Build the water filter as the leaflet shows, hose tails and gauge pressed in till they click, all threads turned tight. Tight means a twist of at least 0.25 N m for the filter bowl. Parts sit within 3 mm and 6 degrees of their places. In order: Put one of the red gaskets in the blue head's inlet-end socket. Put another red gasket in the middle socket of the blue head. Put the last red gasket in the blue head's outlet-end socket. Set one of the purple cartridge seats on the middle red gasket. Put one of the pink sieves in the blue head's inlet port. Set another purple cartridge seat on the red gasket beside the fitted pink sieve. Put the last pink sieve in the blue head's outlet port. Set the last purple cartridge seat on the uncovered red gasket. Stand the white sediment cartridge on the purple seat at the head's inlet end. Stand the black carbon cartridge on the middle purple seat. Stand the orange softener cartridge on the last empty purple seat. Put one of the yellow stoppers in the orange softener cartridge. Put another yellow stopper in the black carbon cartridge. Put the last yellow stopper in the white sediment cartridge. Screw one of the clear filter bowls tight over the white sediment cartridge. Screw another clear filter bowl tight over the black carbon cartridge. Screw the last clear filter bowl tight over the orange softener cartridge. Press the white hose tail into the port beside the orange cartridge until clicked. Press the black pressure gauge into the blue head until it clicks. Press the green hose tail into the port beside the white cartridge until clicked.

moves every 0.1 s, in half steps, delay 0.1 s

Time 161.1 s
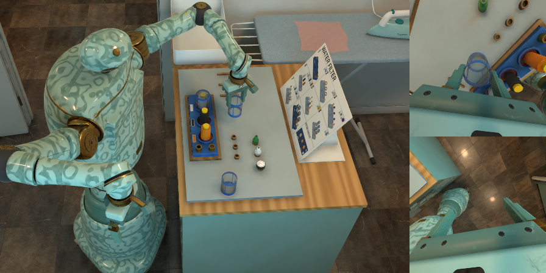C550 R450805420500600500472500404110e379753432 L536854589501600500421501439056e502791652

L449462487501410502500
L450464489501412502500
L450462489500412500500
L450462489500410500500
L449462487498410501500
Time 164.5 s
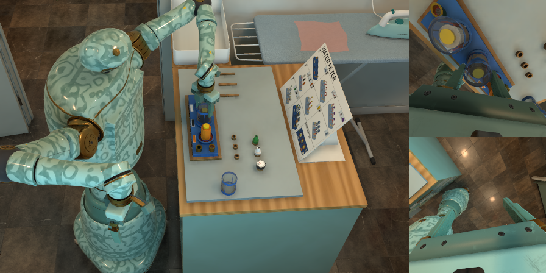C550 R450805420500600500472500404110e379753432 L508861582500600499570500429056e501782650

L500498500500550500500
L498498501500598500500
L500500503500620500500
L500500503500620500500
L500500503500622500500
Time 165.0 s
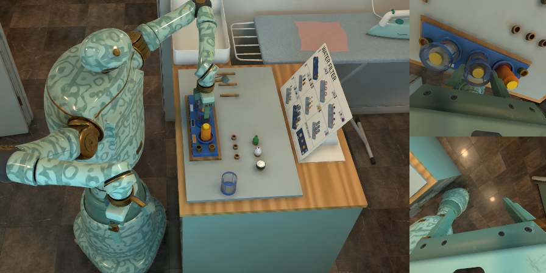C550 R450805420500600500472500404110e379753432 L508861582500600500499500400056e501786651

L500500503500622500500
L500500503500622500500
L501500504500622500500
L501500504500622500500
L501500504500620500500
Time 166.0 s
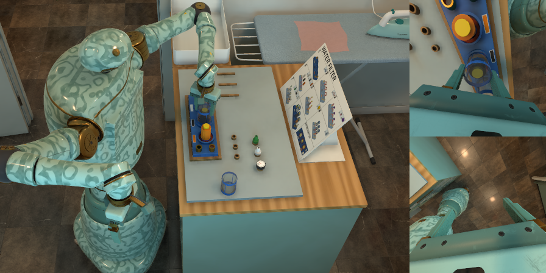C550 R450805420500600500472500404110e379753432 L508861582501600500421501562056e501796654

L502500503501622502500e500510503
L502500503501622502500
L502500503501620502500
L503500500500622500500
L503500500500622500500
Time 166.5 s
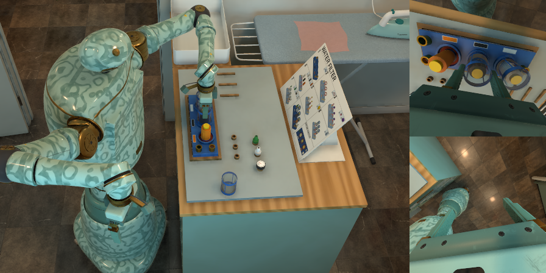C550 R450805420500600500472500404110e379753432 L508862582500600499520501598056e500800654

L503500500500622500500
L503500500500622500500
L503500500500624500500
L500500500500618500500
L500500500500594500500
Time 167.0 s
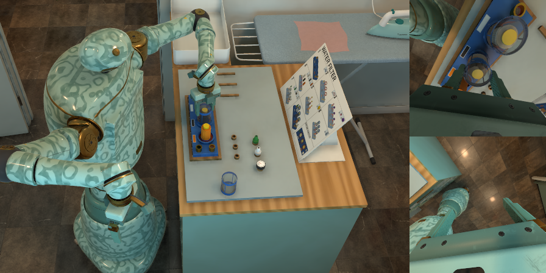C550 R450805420500600500472500404110e379753432 L508862582500600499596500527056e500805654

L502500499501568502510e504502495
L502500499501538502507
L500500500
hold
L498500501500490500500
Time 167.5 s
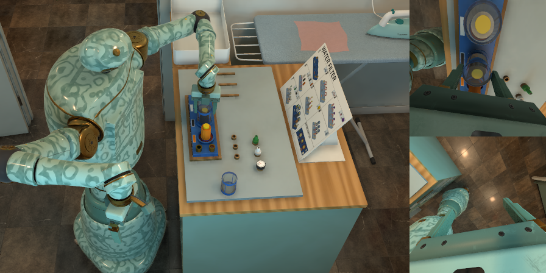C550 R451805420500600500472500404110e379753432 L508862582499600500600501494063e501805654

L498500501500450500500
L500498500502406499500
L500498500502384499500
L500498500500378497500
L498498501499378498500
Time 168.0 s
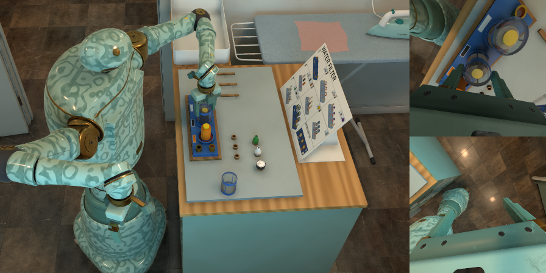C550 R451805420500600500472500404110e379753432 L508862582500600500574500567063e501802654

L498498501500378500500
L500500500500378500500
L500500500502378499500e504480495
L500498500502378499500
L498498501500376500500
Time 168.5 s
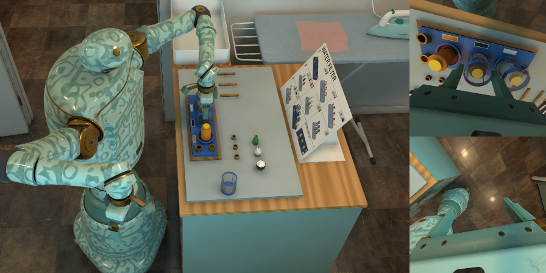C550 R451805420500600500472500404110e379753432 L508862582500600500472500596063e501798654

L498498501500378500500
L498498501500378500500
L500498500502378499500
L500500500502376499500e502476496
L500500500500376500500
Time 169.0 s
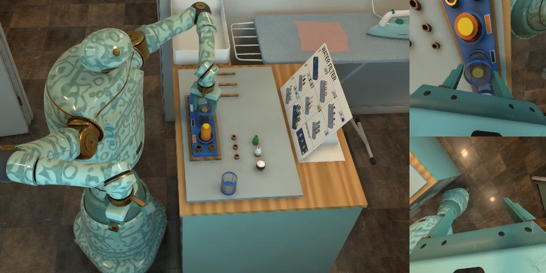C550 R451805420500600500472500404110e379753432 L508861582500600500401500517063e501793653

L500498500500378500500
L498500501500378500500
L500498500500378500500
L500498500500380500500
L498498501502384499500
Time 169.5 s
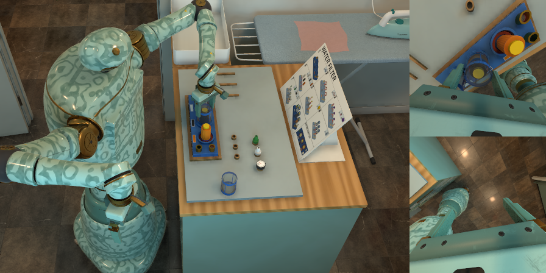C550 R451805420500600500472500404110e379753432 L508861582500600500442500419063e501789652

L498500501502404499500
L500498500500432500500
L500498500500464500500
hold
L498500501
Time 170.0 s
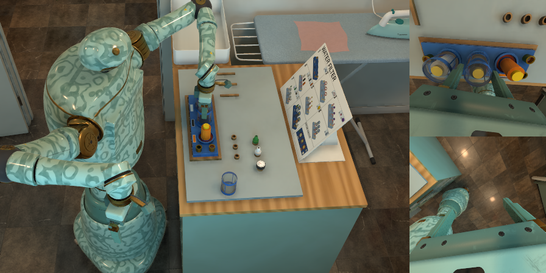C550 R451805420500600500472500404110e379753432 L508861582500600501491501400063e501787651

hold
hold
hold
L500500500500500500489
hold
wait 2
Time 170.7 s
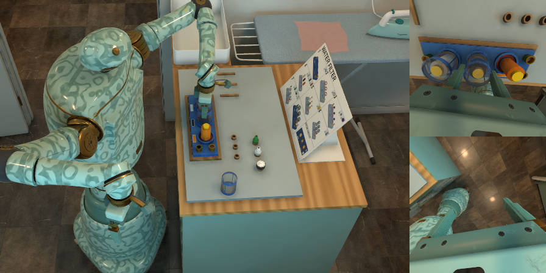C550 R450805420500600500472500404110e379753432 L508861582500600500491500400056e501787651

L498500501500526500500
L498500501500574500495
L498500501498608501500
L498500501498620501500e500510503
L498500501498622501500
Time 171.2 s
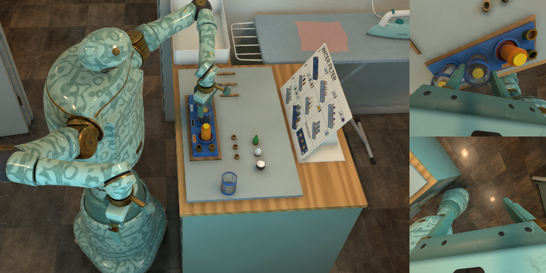C550 R450805420500600500472500404110e379753432 L508861582500600501430501428056e501789652

L500500503500622503500
L500500503500622503500
L500500503500624503500
L500500503500624503500
L501500502500622503500
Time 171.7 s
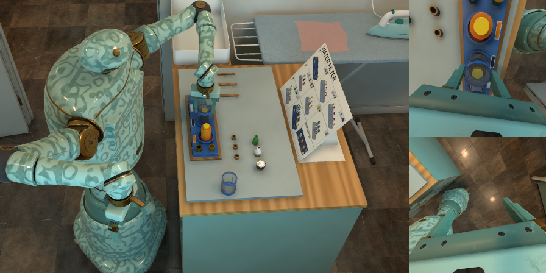C550 R450805420500600500472500404110e379753433 L508861582501600500405501531056e501794653

L501500502501622502500
L501500502501622502500
L501500502501622502500
L501500502501622502500
L501500502501624502500
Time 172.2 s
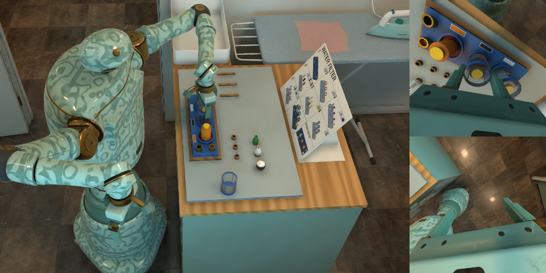C550 R450805420500600500472500404110e379753433 L508862582500600499487501599056e501799654

L503500500503622500500
L503500500502622499500e500510500
L503500500500620500500
L503500500500622500500
L502500499500624500500
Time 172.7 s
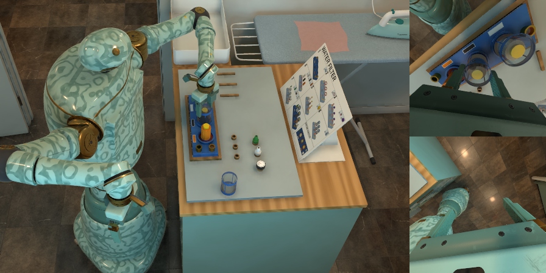C550 R450805420500600500472500404110e379753432 L508862582500600499583501556056e500803655

L502500499500608500500
L502500499500584500500
L502500499500552500510
L502500499500524500507
hold
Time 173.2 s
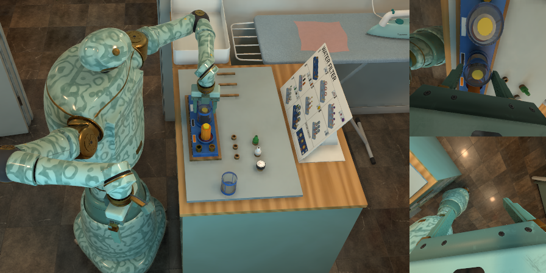C550 R450805420500600500472500404110e379753432 L508862582500600500600500495063e500806654

hold
L497498500500472500500
L499498498500424500500
L500500500500390500500
L500500500502378499500
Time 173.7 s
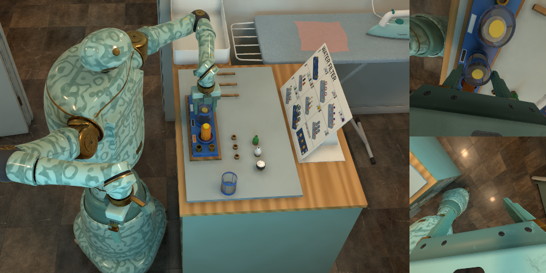C550 R451805420500600500472500404110e379753432 L508862582500600500592500540063e500804654

L498498501502378499500
L500498500499378498500e500478500
L500498500499378498500
L500498500502378499500
L498498501502378499500
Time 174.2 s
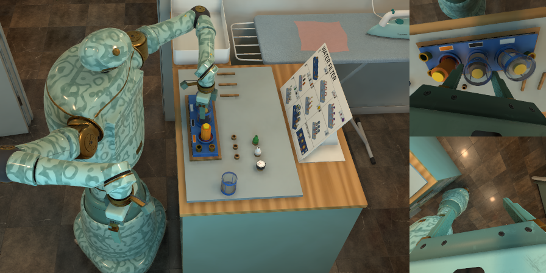C550 R450805420500600500472500404110e379753432 L508862582500600500505500600063e501799654

L500500500500378500500
L500498500500378500500
L500498500500378500500
L498498501500378500500
L498500501500380500500e500474497
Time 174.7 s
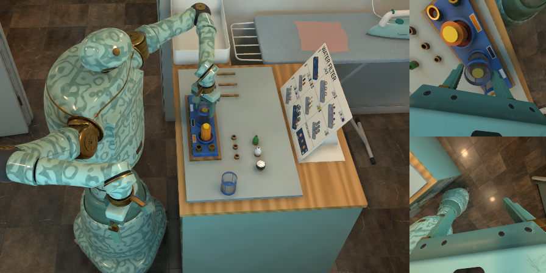C550 R451805420500600500472500404110e379753432 L508861582500600500412500548063e501795654

L500500500502380499500
L500498500502378499500
L500498500500378500500
L498498501500378500500
L498498501500378500500
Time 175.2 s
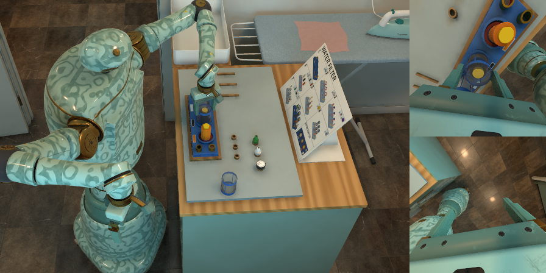C550 R451805420500600500472500404110e379753432 L508861582500600500418500443063e501790652

L500498500500376500500
L500498500500390500500
L500500500500418500500
L498500501500450500500
L500498500500478500500
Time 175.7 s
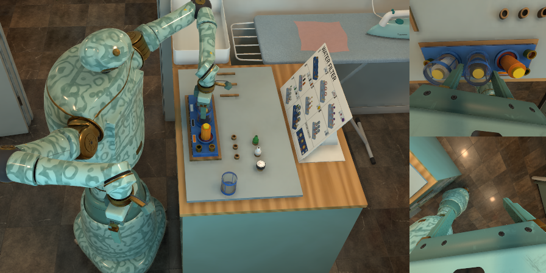C550 R451805420500600500472500404110e379753432 L508861582499600500489500401063e501786651

hold
hold
hold
L498500501500500500489
hold
hold
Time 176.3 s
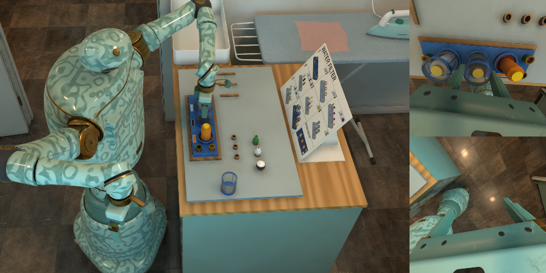C550 R451805420500600500472500404110e379753432 L508861582499600500491500400056e501786651

hold
L498500501500526500496
L498500501500574500500
L498500501500610500500
L498500501500622500500
L498500501500624500500
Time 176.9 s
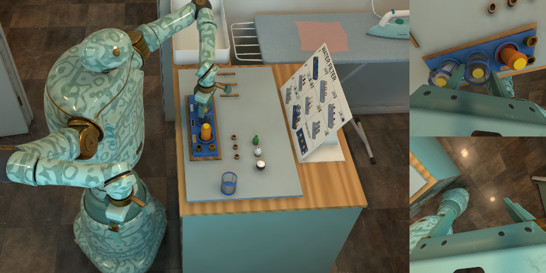C550 R451805420500600500472500404110e379753432 L508861582500600500439500421056e501789652

L500500503500622500500
L500500503498622501500
L500500503498622501500
L501500502500622503500
L502500503501622502500e500512503
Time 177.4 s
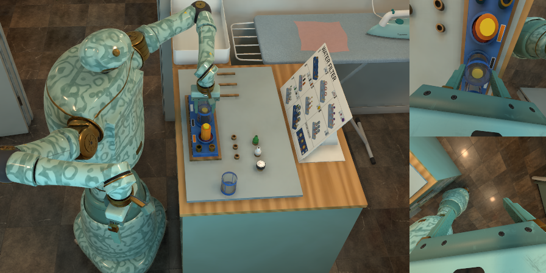C550 R450805420500600500472500404110e379753432 L508861582501600500402501521056e501795653

L502502503501622502500
L501502502500622500500
L502502503501620502500
L504502502501622502500
L503502500501622502500
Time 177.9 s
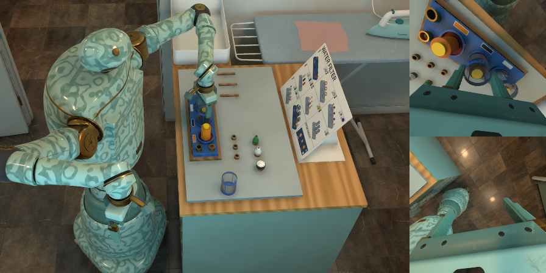C550 R450805420500600500472500404110e379753432 L508861582500600499475501597056e501799654

L503502500500622500500
L503502500500622500500
L503502500500622500500e500510500
L504502499500622500500
L503502498500622500500
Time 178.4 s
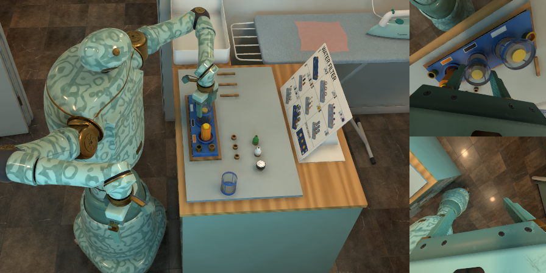C550 R450805420500600500472500404110e379753433 L508862582500600500576500565056e500803655

L503502498500608500500
L502502499500584500500
L502502499500552500510
L500502497500522500508
hold
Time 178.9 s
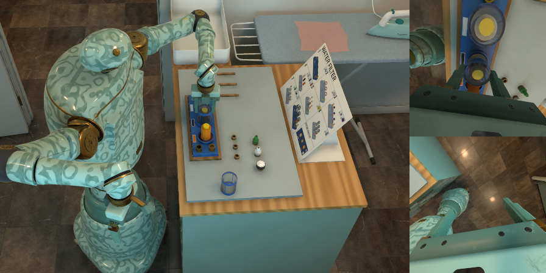C550 R450805420500600500472500404110e379753433 L508862582500600500600500495066e500805654

L500498500
L500498500500472500500
L500498500500426500500
L500498500500392500500
L498500501500378500500
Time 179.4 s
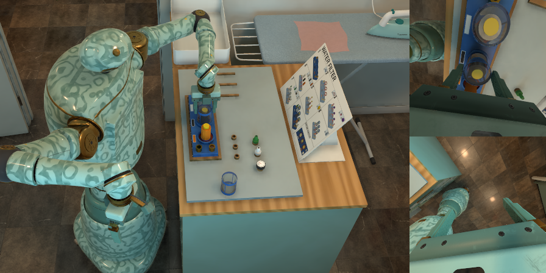C550 R451805420500600500472500404110e379753433 L508862582500600500596500529064e501804654

L498498501499376498500
L500498500500378497500
L500498500502378499500
L500500500500378500500e502478496
L500500500500378500500
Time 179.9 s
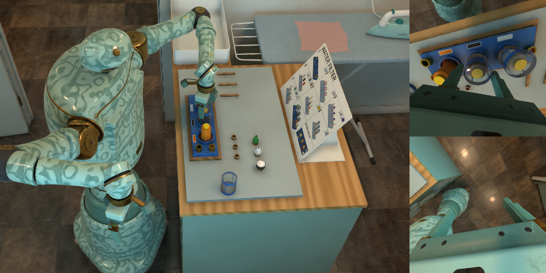C550 R451805420500600500472500404110e379753433 L508862582500600500516500599064e501799654

L498498501500378500500
L498498501500378500500
L500498500502378499500
L500498500502378499500
L500498500500378500500
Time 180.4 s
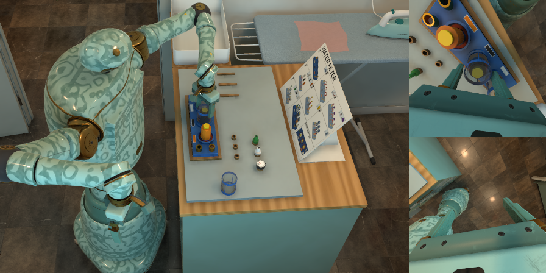C550 R451805420500600500472500404110e379753433 L508861582500600500418500558064e501795653

L498500501500378500500
L500500500500378500500e500476497
L500498500500378500500
L500498500502378499500
L498500501502378499500
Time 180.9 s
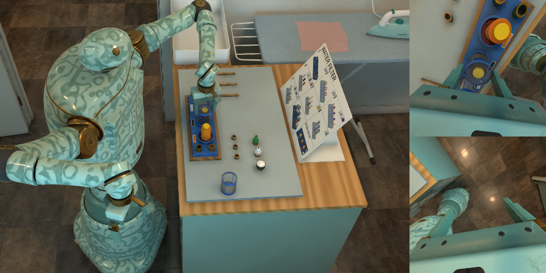C550 R450805420500600500472500404110e379753432 L508861582500600500412500452064e501790652

L500498500500378500500
L498498501500390500500
L497498500500416500500
L500498500500448500500
L500500500500478500500
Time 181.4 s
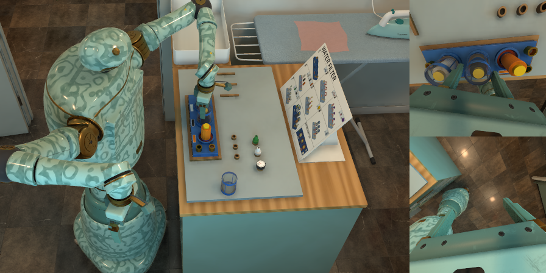C550 R450805420500600500472500404110e379753432 L508861582500600500486500401064e501786651

hold
hold
hold
L500498500500500500488
hold
hold
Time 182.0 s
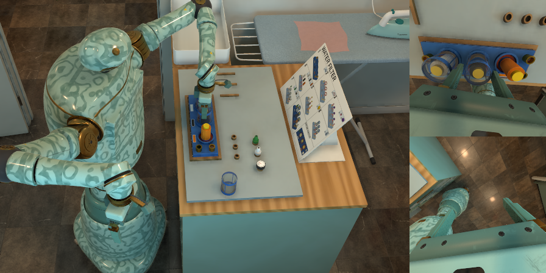C550 R451805420500600500472500404110e379753432 L508861582499600500491500400055e501786651

hold
L498500501500526500500
L498500501500572500500
L498500501500604500500
L498500501498614501500
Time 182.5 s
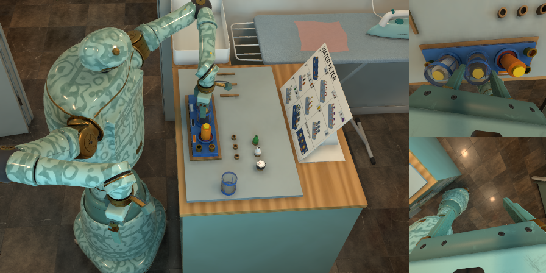C550 R451805420500600500472500404110e379753432 L508861582500600501459501409055e501788652

L498500501498616501500
L498500501498616501500
L500500503498618501500
L501500502500618503500
L501500502500616503500
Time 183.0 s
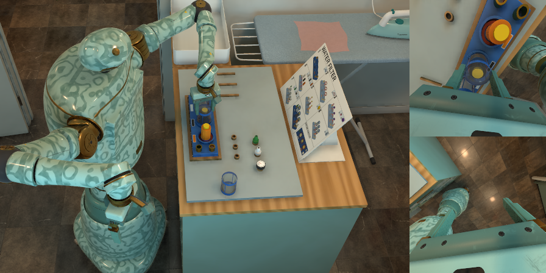C550 R450805420500600500472500404110e379753432 L508861582501600500400501492055e501793653

L501500502501616502500
L501500502501618502500e501510502
L501500502501616502500
L501502502501616502500
L501502502501616502500
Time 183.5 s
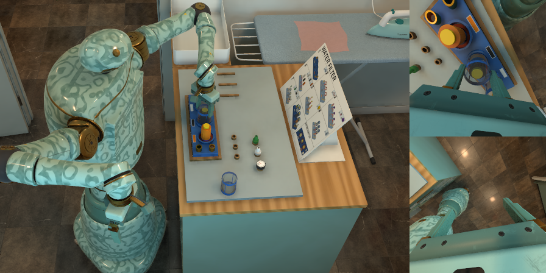C550 R451805420500600500472500404110e379753433 L508861582501600499445501583055e501797654

L503502500501616502500
L503500500501616502500
L503500500500618500500
L503500500500618500500
L504500499500606500500e500508500
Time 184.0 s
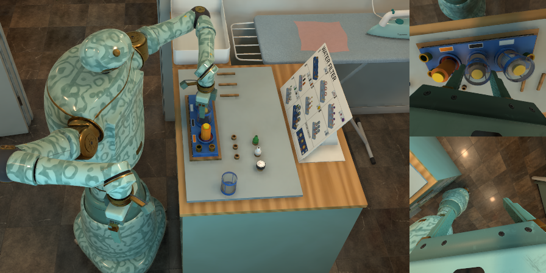C550 R450805420500600500472500404110e379753433 L508862582500600500546500589055e501802654

L503500498500588500500
L503500498500568500500
L503500498500552500500
L502500499500534500500
L502500499500516500500
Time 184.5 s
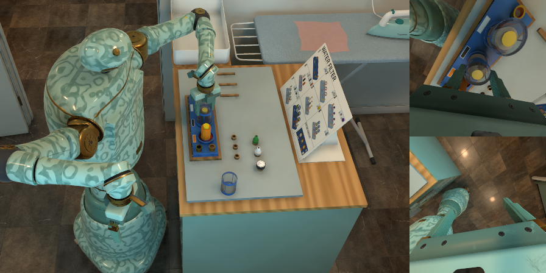C550 R450805420500600500472500404110e379753433 L508862582500600500591500541055e500803654

hold
hold
L502500499500504500510
L502500499500504500508
hold
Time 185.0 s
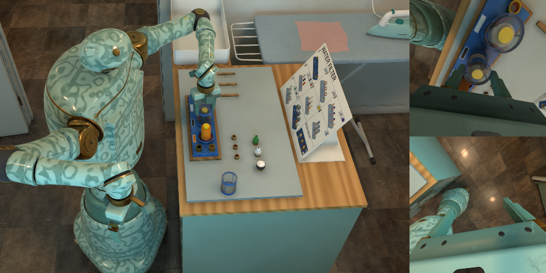C550 R450805420500600500472500404110e379753433 L508862582500600500593500538065e501804654

hold
hold
hold
hold
L500478500
L499456498500498500500
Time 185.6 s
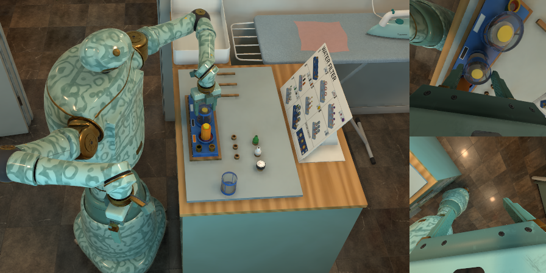C550 R451805420500600500472500404110e379753433 L508861582500600500593500537064e501803654

L502448489499488498500
L507454475500474500510
L517472448500456500500
L525492424500440500500
L527504410500426500500
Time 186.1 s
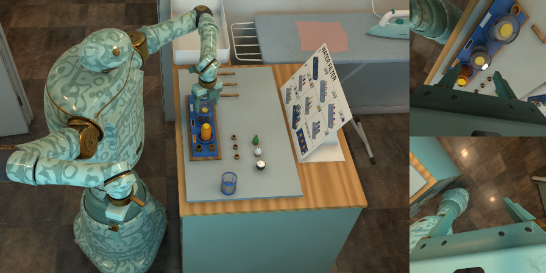C550 R450805420500600500472500404110e379753433 L510851574500600500581500558074e507796644

L526506408499416498500
L525504411499412498500
L525504418499412498500
L523504422499412498500
L522506423499412498500e513472418
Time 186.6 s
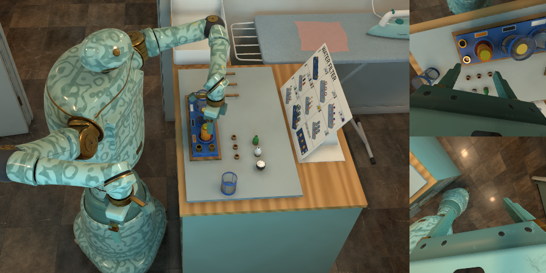C550 R451805420500600500472500404110e379753433 L517852551500600500518500598074e516790621

L523506422499412498500
L523504422500412497500
L523504422500412497500
L525504421499414498500
L527506417499414498500
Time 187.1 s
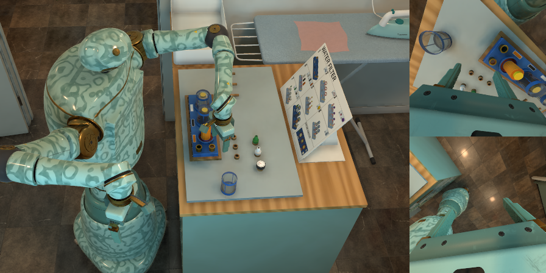C550 R451805420500600500472500404110e379753432 L523854531500600501442499581074e516784599

L526506413499414498500
L527506410499418498500
L526508413498426497500
L519518433498444497500e476514424
L513530456499462498500e481520445
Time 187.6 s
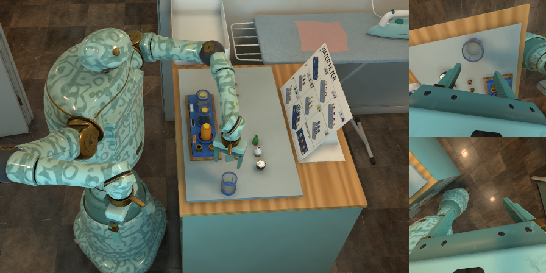C550 R451805420500600500472500404110e379753432 L529856508500600501403500522074e510785574

L508530480499478498500
L503524493497488500500
L500514500
L500508503500500500500
hold
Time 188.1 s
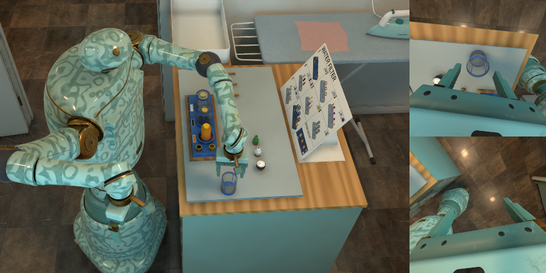C550 R451805420500600500472500404110e379753432 L530862504500600500400500507074e509789571

L500502500
L500500500
hold
hold
L498514501
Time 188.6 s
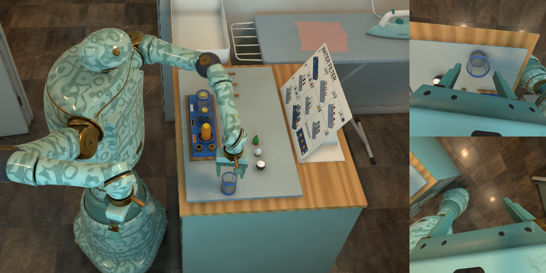C550 R451805420500600500472500404110e379753432 L530862504500600500400500508074e509789571

L497530502
L498538501
L498534501
L498522501
L500510500
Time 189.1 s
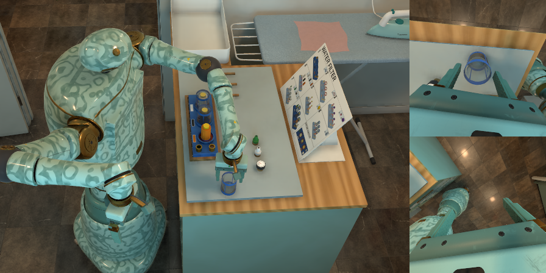C550 R451805420500600500472500404110e379753432 L530870504500600500400500508074e509794570

hold
hold
L500498500500500500479
hold
L498500501
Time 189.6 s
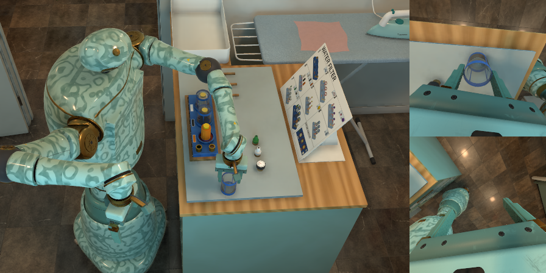C550 R451805420500600500472500404110e379753432 L530871504500600500400500508056e509795570

hold
hold
L498500501500500500496
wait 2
L498480504500492500500
L495460511500480500500
L489448530500460500500e505440528
